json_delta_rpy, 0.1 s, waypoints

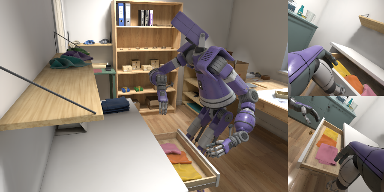R 350 76 893, 0 -1 -100, 23 97 -1, 60, tips 15 9 124, 21 84 126, 4 84 125, -13 85 122. L 197 420 788, 85 -38 -36, -46 -87 -18, 60, tips 15 -9 125, 21 -84 125, 4 -84 125, -13 -85 122. Base. Camera 827 1295 1460, -25 -91 -33, -97 26 2

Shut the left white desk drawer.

{"right": {"position": {"x": 1.0, "y": -3.8, "z": 10.1}, "rotation": {"roll": 0.5, "pitch": 0.1, "yaw": -1.9}, "grip": 0.61, "thumb": {"thumb_x": 0.2, "thumb_y": 0.4, "thumb_z": 0.0}, "index": {"index_x": 0.0, "index_y": 0.2, "index_z": 0.0}, "middle": {"middle_x": 0.0, "middle_y": 0.2, "middle_z": 0.0}, "ring": {"ring_x": -0.1, "ring_y": -0.1, "ring_z": 0.0}}, "left": {"position": {"x": -18.5, "y": -47.0, "z": -52.9}, "rotation": {"roll": -10.8, "pitch": 0.7, "yaw": 8.5}, "thumb": {"thumb_x": 0.1, "thumb_y": 0.3, "thumb_z": 0.0}, "index": {"index_x": -0.1, "index_y": 0.7, "index_z": 0.0}, "middle": {"middle_x": 0.0, "middle_y": -0.5, "middle_z": 0.0}, "ring": {"ring_x": 0.0, "ring_y": -0.5, "ring_z": 0.0}}, "base": {"forward": 0.4, "left": -0.5, "turn_left": 0.0}}
